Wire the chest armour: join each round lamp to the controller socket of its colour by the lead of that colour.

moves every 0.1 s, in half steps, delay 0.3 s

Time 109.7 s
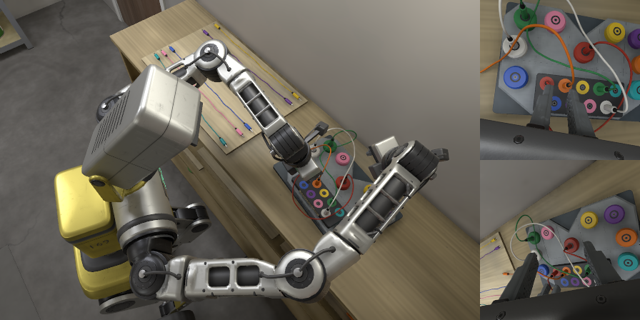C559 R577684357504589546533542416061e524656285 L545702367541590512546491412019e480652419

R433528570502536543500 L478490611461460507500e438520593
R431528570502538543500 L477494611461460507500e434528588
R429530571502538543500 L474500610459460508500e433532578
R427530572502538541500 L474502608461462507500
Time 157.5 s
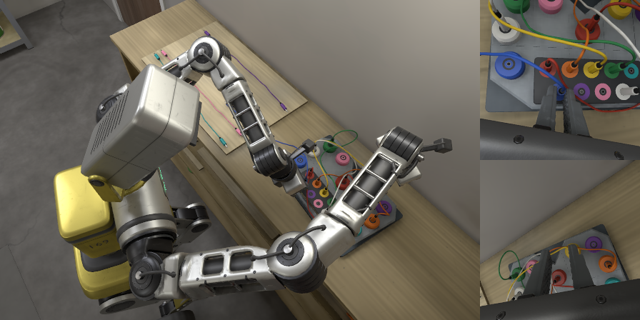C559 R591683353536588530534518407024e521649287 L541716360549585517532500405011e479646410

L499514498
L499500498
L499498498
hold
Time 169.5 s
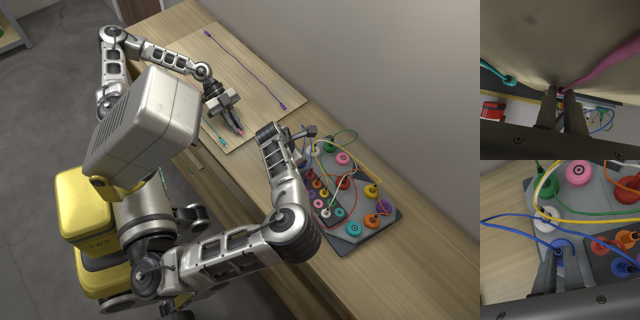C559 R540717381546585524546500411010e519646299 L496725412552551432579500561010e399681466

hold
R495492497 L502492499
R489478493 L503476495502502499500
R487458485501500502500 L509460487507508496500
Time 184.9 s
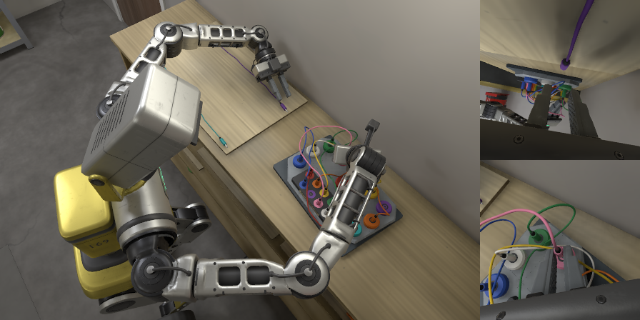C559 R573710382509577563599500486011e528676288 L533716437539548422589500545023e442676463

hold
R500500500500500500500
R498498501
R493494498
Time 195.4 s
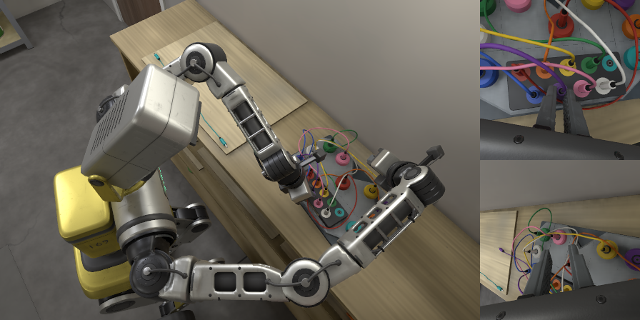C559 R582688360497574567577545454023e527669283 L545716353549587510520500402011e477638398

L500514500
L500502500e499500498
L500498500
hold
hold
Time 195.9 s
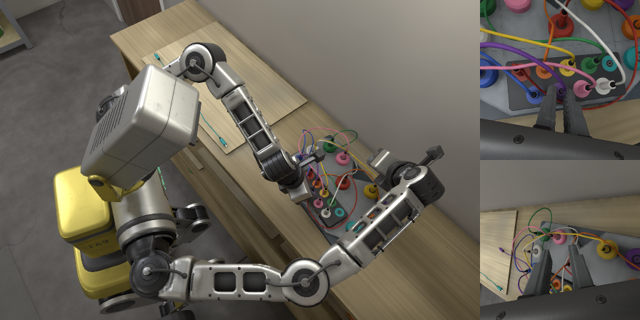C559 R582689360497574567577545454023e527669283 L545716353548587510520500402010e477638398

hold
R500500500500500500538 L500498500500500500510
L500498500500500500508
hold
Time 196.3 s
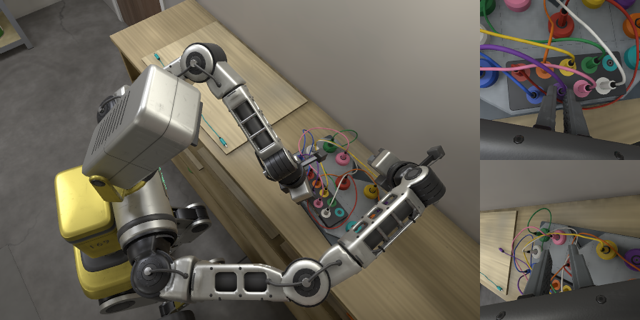C559 R582689360497574567577545454023e527669283 L545716353547588510520500402010e477638398

L500500500
R499502502 L500498500
R489504512499502502500e499496496 L491486498
R478508525499504504500e501496498 L483468499
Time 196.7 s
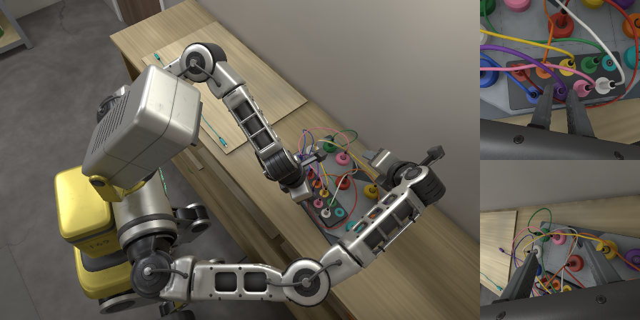C559 R582689360497574567577545454061e527669284 L545716353547588510520500402018e477638398

R470510534498510513500 L475450501492496502500
R468512541495520524500 L469440509483490507500
R464512546493528533500 L465442529472484512500
R460510547492532538500 L459452545463478517505
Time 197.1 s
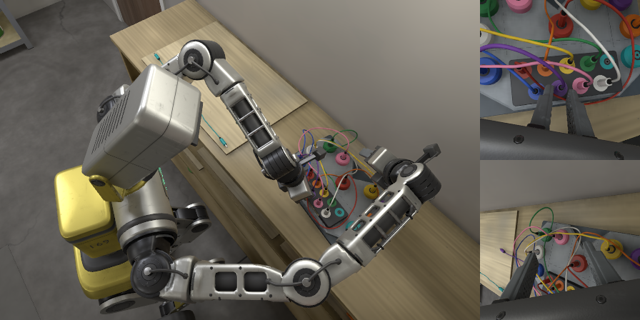C559 R579690363496575567574547452061e527668283 L542711352547588509520500402018e474635400

R458510548491532540500 L454468557458476519500
R458510548491534540500 L450482563455474517500
R454512549493534540500e498492521 L448492563456474519500e447522610
R452512548493534540500 L447496561456476519500e443528602
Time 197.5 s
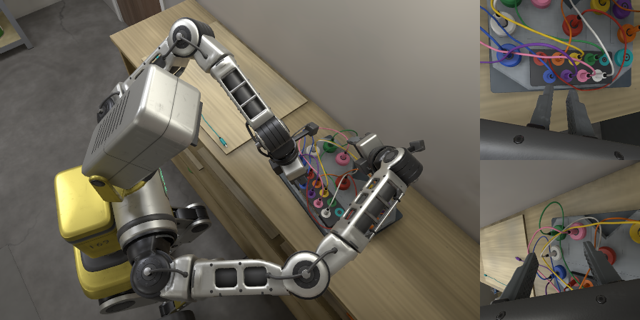C559 R571692373491576564549559436061e527668289 L534700359538592495534481408023e467633419

R453510545493536540500 L447498561458476519500
R450510548493536540500 L447502561458474519500
R449512546494536542500 L447504560456474519500
R447514547494536542500 L446504558456476519500
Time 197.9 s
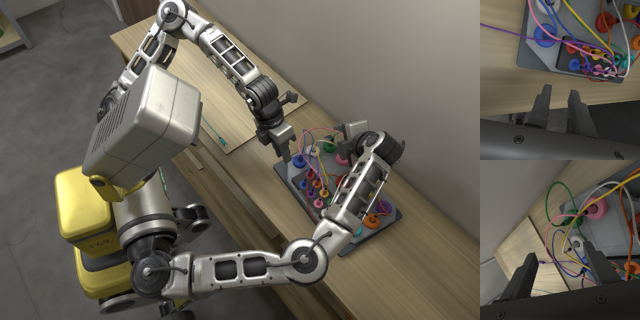C559 R561695383484577562512564424061e527666293 L523698373529591470554459427023e454639442

R445516547493536540500 L446506556458476519500
R445514547493536540500 L447508555458474519500
R446516549495536539500 L447510555457474517500e406564542
R444518550495536539500 L447512553457476517500
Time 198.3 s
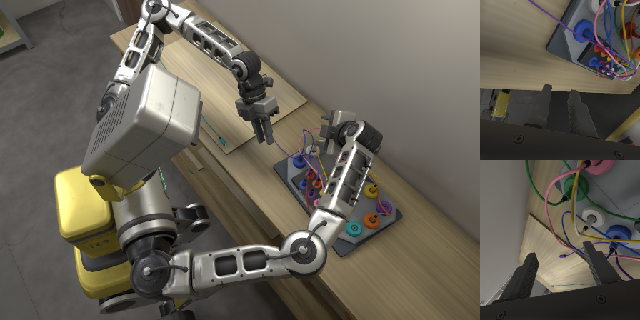C559 R550697394479574563473558423061e527667297 L511699386525581446572448454023e437652459

R442522551495536539500e496500516 L446512551458476519500
R442524551497536538500e497498520 L446514549458476519500
R444526550497536540500e497500524 L447516547456476519500
R444530552497536540500 L449516546458476519500
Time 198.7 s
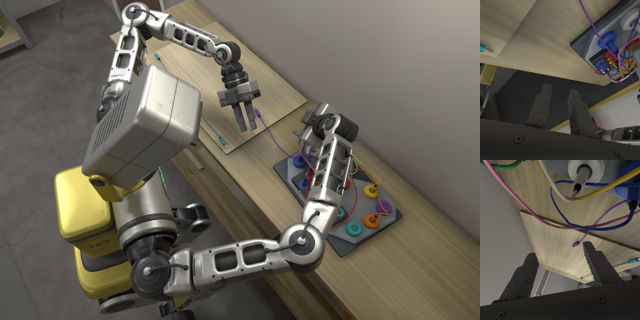C559 R538701404475570566439542433061e526668301 L500701397527564428584448486023e416667467

R448532551496534537500 L452516543460476518500
R453534547498530534500 L453514539463478515500
R462534540498524528500 L458512533470482513500
R471534536498520521500 L463508530476488509500
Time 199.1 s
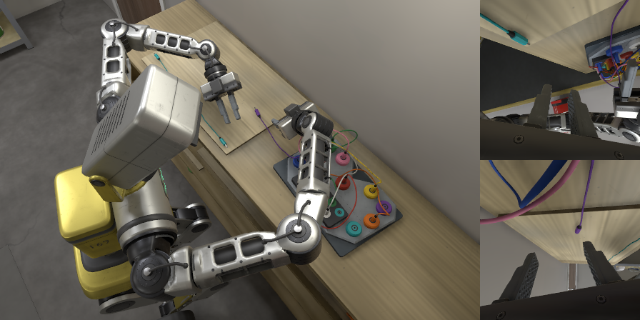C559 R526707416474565572414518452061e525668306 L489704407535543416590461518023e396680465

R481528527499512511500 L470506526485494506500
R491520519499504504500 L479504521
R498510509 L488500510
R499504502 L497500503
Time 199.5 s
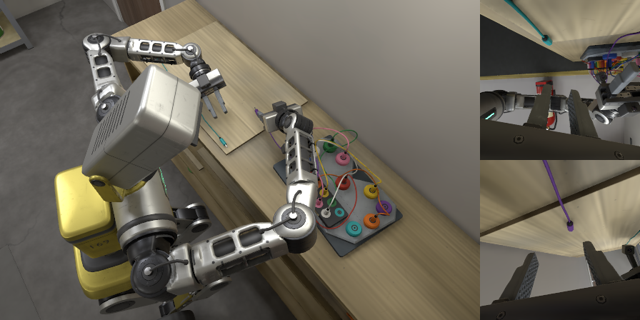C559 R518714424474561575406500467061e524671312 L480706414542527413590475536023e384686461

L500500500500500500500
hold
R498502501500500500462
R492506507
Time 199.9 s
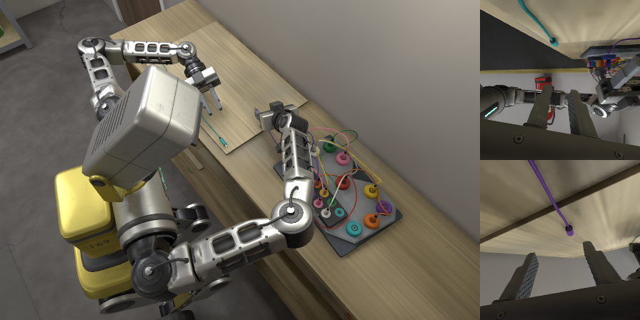C559 R517716426474561575405500468061e524672314 L478706416542527413590476536023e383686460

R484510511500498500500
R480514516500496500500
R477518519502496499500
R476522518502496499500
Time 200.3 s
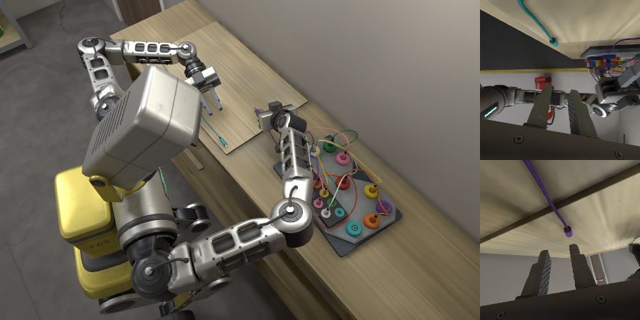C559 R516718427474561575406500467023e523672315 L478706417542527413590476536023e383686460

R481524514500496500500
R488522508
R497518503
R500512500
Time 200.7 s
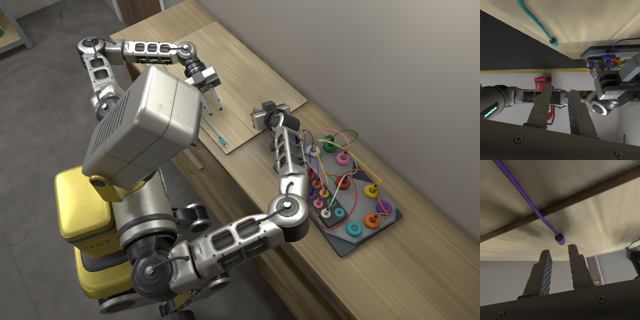C559 R511722431472561574407500464023e522676319 L478706416542527413590476536023e383686460

R500508500
hold
hold
R500500500500498500476
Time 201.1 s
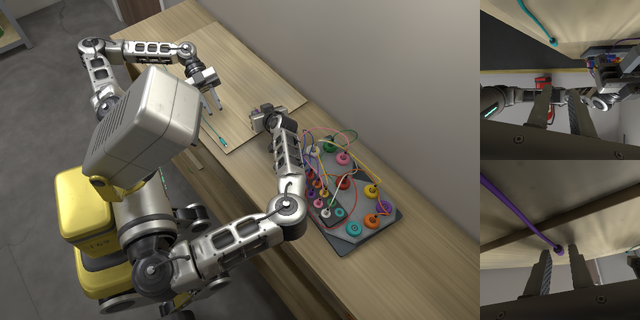C559 R510725431471561574407500464023e522678319 L478706416542527413590476536023e383686460

hold
R500500500500500500500
hold
hold
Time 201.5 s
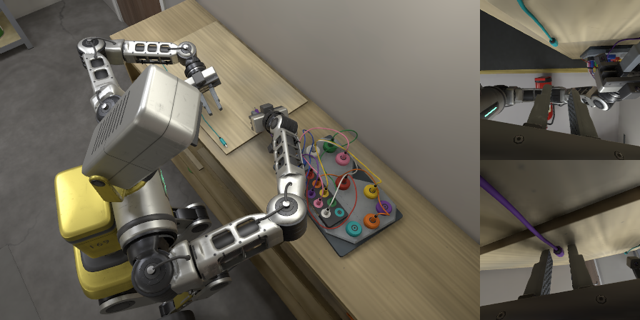C559 R510725431471561574407500463011e522678320 L478706416542527413590476536023e383686460

hold
R501484496 L501500496
R500466485499498496500 L502500491
R502454466497490488500e507452473 L502496487
R506452444492482479500 L503492482500498500500
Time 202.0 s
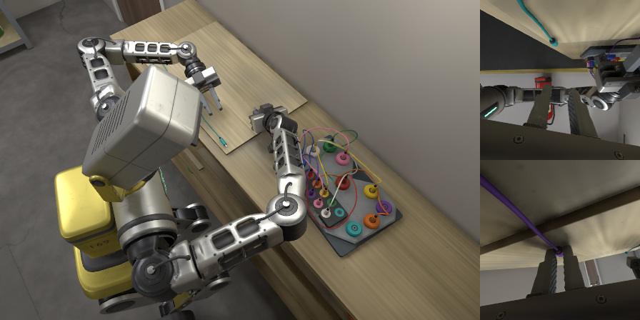C559 R510725431471561574407500464011e522677319 L478706416542527413590476536023e383686460

R514452421489476470500 L504492478502496501500
R522454404487470464500 L504498478503492503500
R532458397484466461500e503446432 L506502479502490506500
R541464398484466459500e498450436 L507506481502490508500
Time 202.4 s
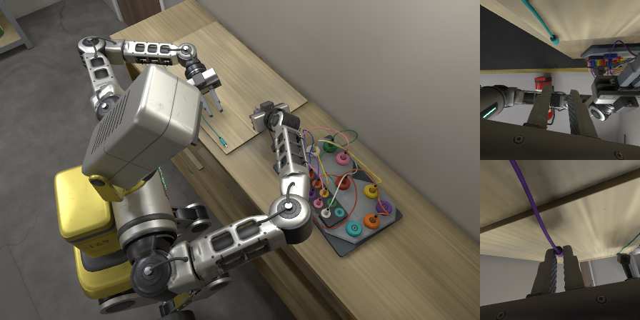C559 R511715422472567569411509455011e524666311 L478705413543527414590476537023e383686460

R551468404484468459500e495460441 L506506484502490508500
R562470407484468461500e495470447 L504504486504490507500
R570470413484466461500e493474454 L505504488504490507500
R576472419484466459500 L505506488503492510500
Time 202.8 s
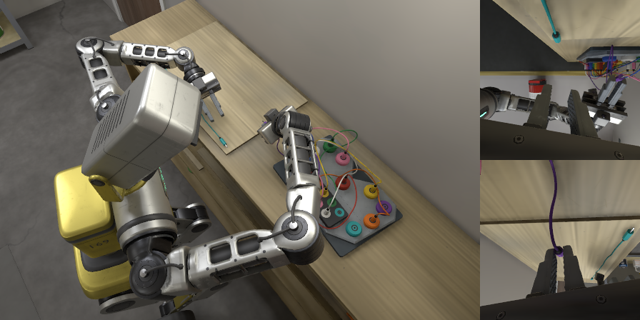C559 R519707400479581555429527434011e524655297 L480706409547531417588479543023e382686460

R582476424484468459500 L505508490503494510500
R587476426486468458500 L505508490503494512500
R589478428486468458500e492486467 L505506490503494512500
R590480432486470458500e491486469 L504506493505494511500
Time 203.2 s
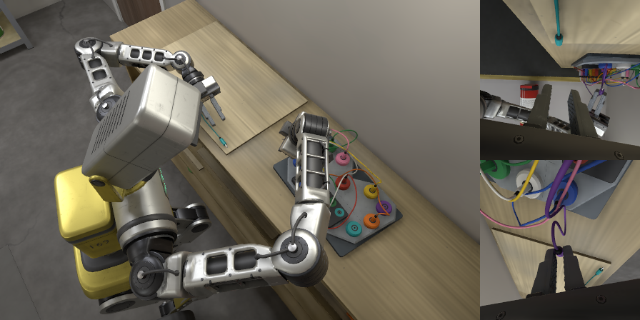C559 R534700382493590542457536417011e522651287 L481707406550536422586483548023e382686460

R591484434484470459500e494492473 L505508494505496511500
R594488437484468459500e496500472 L504508493503496512500
R596492438486468458500e498504471 L502508493503496512500
R597496440486470458500e498508471 L503508495505496511500
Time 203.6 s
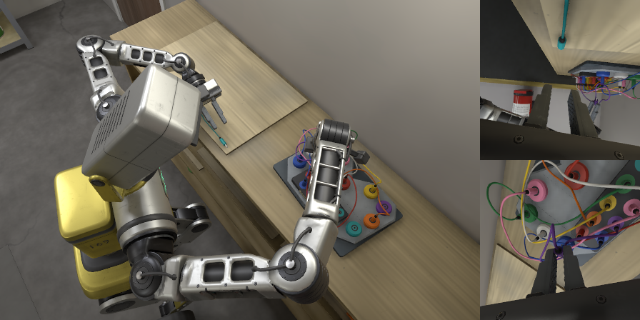C559 R553696367513594533489534407011e521649280 L482709404551543425585489551023e384684461

R598504442486470458500e500514471 L503510495506496513500
R596514444486470458500e502518470 L503512495506498513500
R590530451484470461500 L501514498505498511500
R575544459485474465500 L501516498503498510500
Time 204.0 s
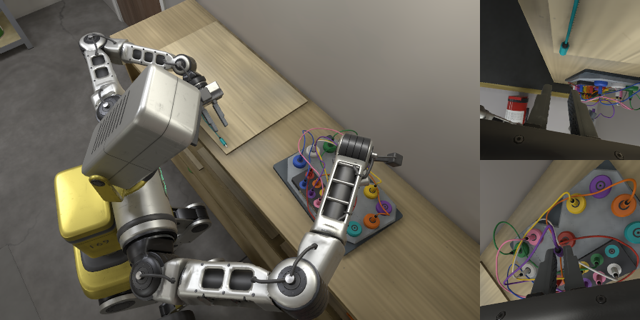C559 R574694354534590528520522405011e521651274 L483710403549549428584494553023e386683462

R552554472490482474500 L501518498502498506500
R531554485495488485500 L501516498501500504500
R513544494 L499512498501500502500
R505532496499500498500 L500508500
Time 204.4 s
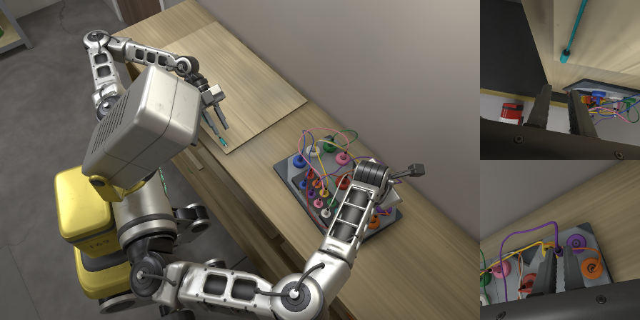C559 R592701344551581527543503410011e522657269 L483714402546555430584499554023e389682463

hold
R500504500
hold
hold
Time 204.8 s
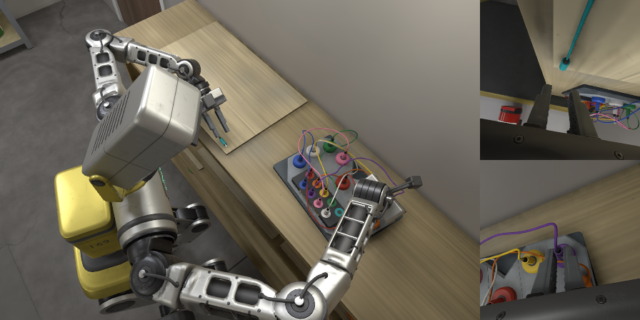C559 R595710342554579528546500411011e523660268 L483716402545556431584500555023e390682463

R501504502 L498512501
R503508503 L498524501
R502512501 L498532501
R500512500 L498534501
R500510500 L498528501
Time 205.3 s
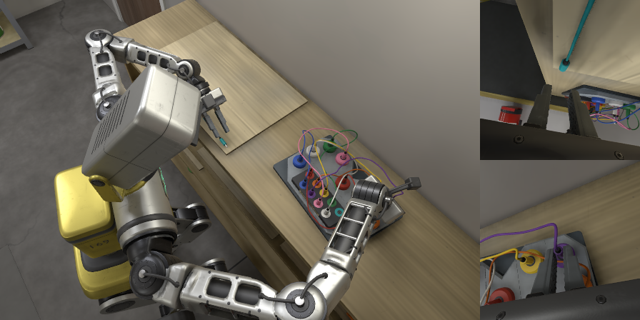C559 R595711342554579528546500411011e523661269 L483718402545556431584500555023e389682463

R500508500 L500520500
R500508500 L500512500
R500508500 L500508500
R500514500
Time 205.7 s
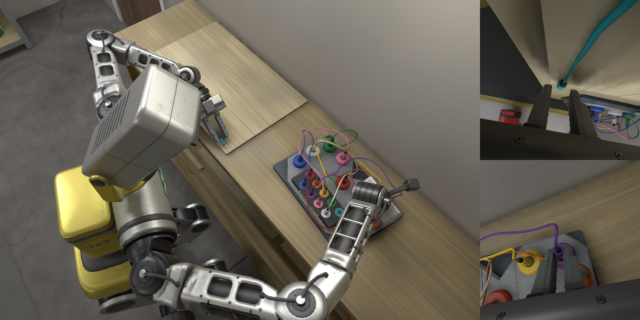C559 R595713343554579528546500411011e523662269 L482724402545556431584500555023e390682463

R500522500 L502502499500500500476
R500530500e501502502
R501532502
R500530500
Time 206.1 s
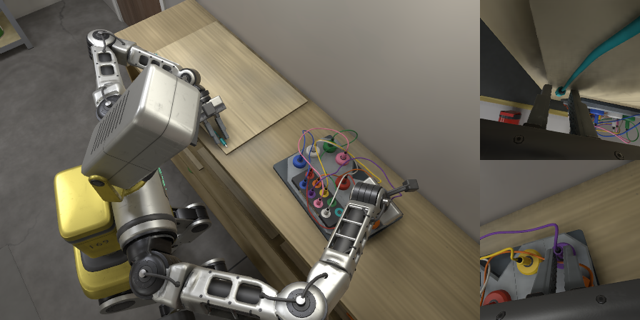C559 R595713343555579528546500411011e523662268 L482725402545556431584500555023e390682464

R500538500
hold
R500530500
hold
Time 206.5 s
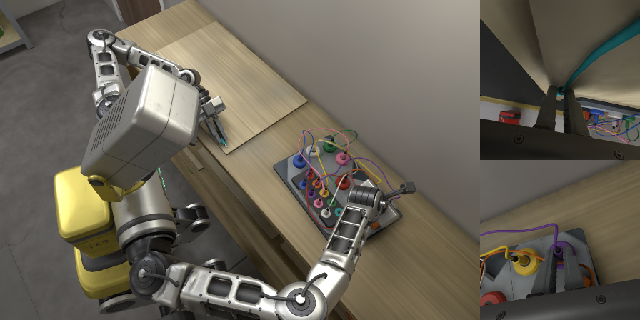C559 R595717343556578529546500411011e523663268 L482725402545556431584500555010e390682464

hold
R500514500
R500502500
R500498500
hold
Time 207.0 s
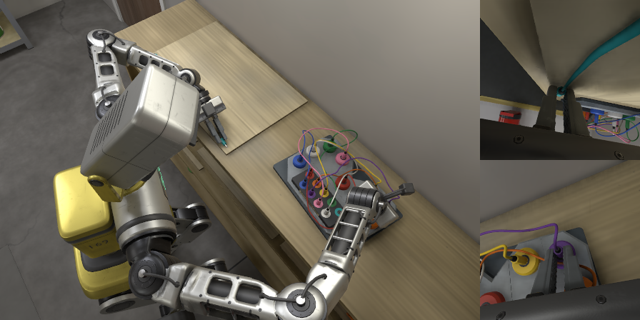C559 R595717343556578529546500411011e523663268 L482725402545556431584500555010e390682464

hold
R501498502500500500510
R500498500500500500508
hold
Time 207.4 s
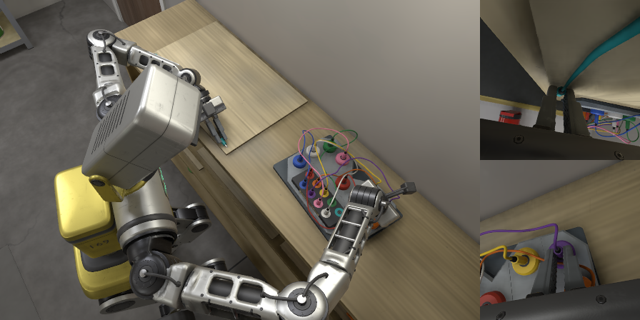C559 R595717343554579528546500411011e523663269 L482725402545556431584500555010e390682464

hold
R498496499 L502492499502500499500
R493488496 L505476496
R485478492 L514462490507506496500
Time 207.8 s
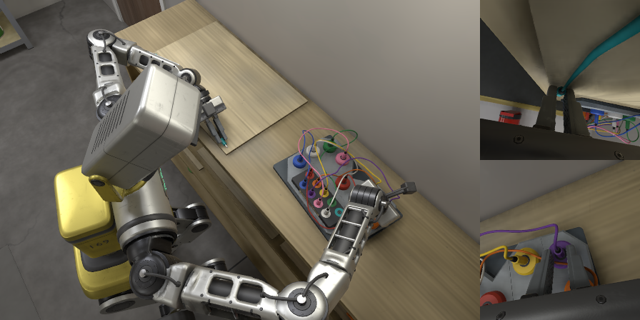C559 R595716343554579528546500411018e523662269 L482725402545556431584500555010e390682464

R480468489 L525454480519514492500
R481458487500500506500 L537454470528522488500
R486446481503500516500 L549458462535528483500e603452516
R498442480503498524505e494482502 L556462458539532482500e619440509
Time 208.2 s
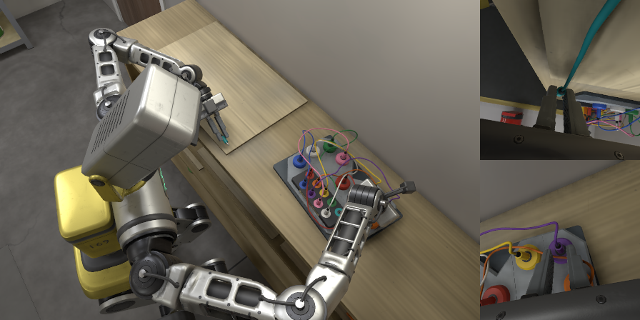C559 R592712341554579528546500411019e522661266 L485718400543560432586494550010e395681465

R515444479504498528500e502484520 L560466455541532484500
R524448482504498526500 L561472453539532484500
R528454481503498524500 L563472452539532484500
R526458482502500520500 L562474450539532484500
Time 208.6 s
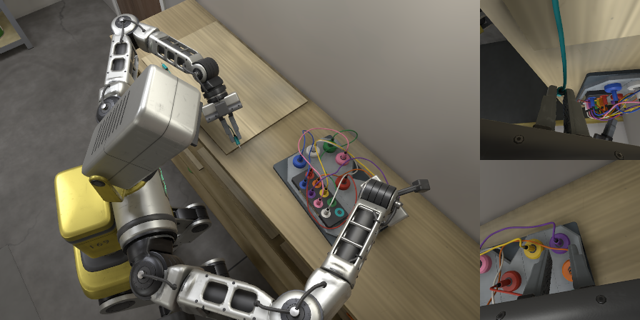C559 R592700337541586530546509412024e521657266 L497710391537573442593473525010e419669467

R520466484501500512500 L564476450539534484500
R513474486500500506500 L566478449539534484500
R509482487 L566478449539534484500e589448426
R504490493 L566480449539536484500e581452420
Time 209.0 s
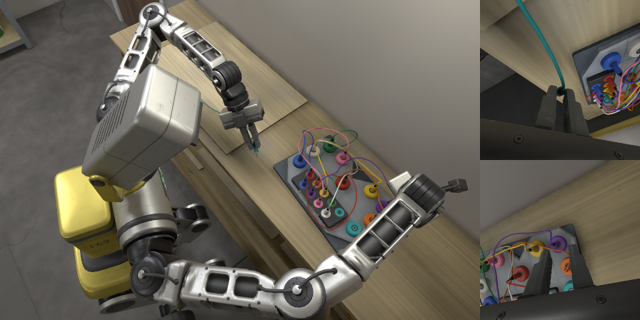C559 R597691333528590532545518412024e523656275 L511704381533584457591460492010e444656458

R501496498 L566480449537536485500
L568482449537536485500
R502500499 L568484449537536485500
L568486447535538485500
